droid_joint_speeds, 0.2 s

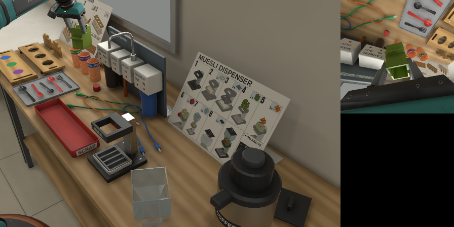R joints -40 6 81 -2 75 -1, 625 460 281, 25 17 -95, -65 76 -3, 52. Base. Camera 245 -946 835, 42 71 -57, 86 -51 0

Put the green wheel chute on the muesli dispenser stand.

[0.26, -0.32, 0.39, 0.24, -0.05, -0.64, 0.63, 0.000, 0.000, 0.00]
